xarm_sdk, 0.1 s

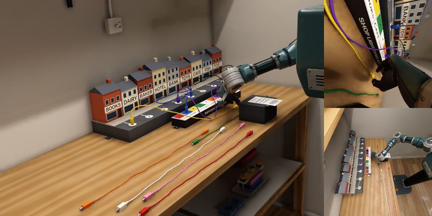R 551 -359 29, -14 -69 -71, 98 -20 0, 12, tips 15 27 124, 16 66 126, 6 43 74, -10 40 66, -22 39 59. Base. Camera -220 1000 550, 62 -71 -32, -77 -64 -8
arm.set_servo_cartesian([550.7, -358.7, 29.1, -179.7, 45.0, 78.9])
arm.set_gripper_position(108)
arm.move_thumb(14.8, 27.3, 124.3)
arm.move_index(15.5, 65.7, 125.5)
arm.move_middle(6.4, 43.3, 73.9)
arm.move_ring(-9.8, 40.4, 66.0)
arm.move_little(-21.5, 39.3, 59.4)
base.move(0.0, 0.0, 0.0)

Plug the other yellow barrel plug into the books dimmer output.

arm.set_servo_cartesian([550.3, -364.3, 17.2, -179.7, 44.8, 78.6])
arm.move_index(15.3, 66.1, 125.6)
arm.move_middle(6.4, 43.2, 73.9)
arm.move_ring(-9.8, 40.5, 66.0)
arm.move_little(-21.0, 39.2, 59.2)
base.move(0.0, 0.1, 0.0)
